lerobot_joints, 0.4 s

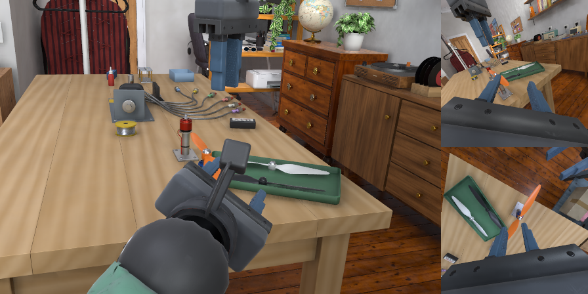R joints 106 13 -106 70 -71 84 23, 921 60 225, 0 0 -100, -51 86 0, 29. L joints 28 46 -37 123 31 -23 172, 761 120 128, 74 -67 -5, -59 -62 -52, 56. Torso joints 587. Camera 349 353 341, 84 -43 -33, -44 -90 4
{"right_j1.pos": 106.2, "right_j2.pos": 12.6, "right_j3.pos": -105.8, "right_j4.pos": 69.6, "right_j5.pos": -71.2, "right_j6.pos": 84.2, "right_j7.pos": 23.1, "right_grip.pos": 27, "left_j1.pos": 27.5, "left_j2.pos": 45.9, "left_j3.pos": -37.2, "left_j4.pos": 123.2, "left_j5.pos": 30.7, "left_j6.pos": -23.2, "left_j7.pos": 172.0, "left_grip.pos": 51, "t1.pos": 587.4}

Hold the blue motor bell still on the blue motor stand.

{"right_j1.pos": 106.0, "right_j2.pos": 10.5, "right_j3.pos": -107.5, "right_j4.pos": 67.5, "right_j5.pos": -70.2, "right_j6.pos": 83.0, "right_j7.pos": 40.5, "right_grip.pos": 27, "left_j1.pos": 14.0, "left_j2.pos": 28.0, "left_j3.pos": -22.9, "left_j4.pos": 122.8, "left_j5.pos": 20.2, "left_j6.pos": -26.3, "left_j7.pos": 172.3, "left_grip.pos": 51, "t1.pos": 587.3}
